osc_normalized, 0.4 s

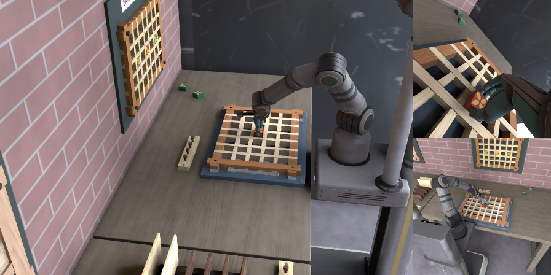R 399 -123 45, 0 0 -100, -1 -100 0, 31, tips 12 18 104, 17 61 105, 3 61 105. Base. Camera 285 1535 1072, 16 -83 -54, -98 -18 -2

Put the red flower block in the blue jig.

[-0.004, 0.002, -0.040, 0.000, 0.000, 0.000, 0.60, 0.000, 0.000, 0.000, 0.000, 0.000, 0.000, 0.000, 0.000, 0.000, 0.000, 0.000, 0.000]
